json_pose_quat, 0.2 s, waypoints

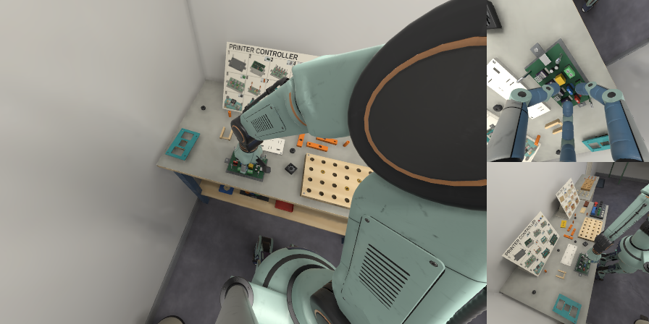R 316 290 92, 8 1 -100, -43 90 -2, 29, tips 0 -23 146, 19 11 146, -19 11 146. Base. Camera 32 228 669, 44 13 -89, 28 -96 0
{"arm": {"position": [0.316, 0.290, 0.092], "rotation": [0.042, -0.218, 0.975, -0.003], "gripper": 0.029, "thumb": [0.000, -0.023, 0.146], "index": [0.019, 0.011, 0.146], "middle": [-0.019, 0.011, 0.146]}, "base": [0.000, 0.000, 0.000]}

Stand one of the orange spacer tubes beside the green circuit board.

{"arm": {"position": [0.375, 0.193, 0.102], "rotation": [0.028, 0.032, 0.999, -0.011], "gripper": 0.014, "thumb": [0.000, -0.014, 0.143], "index": [0.009, 0.006, 0.142], "middle": [-0.010, 0.006, 0.142]}, "base": [0.001, 0.000, 0.000]}
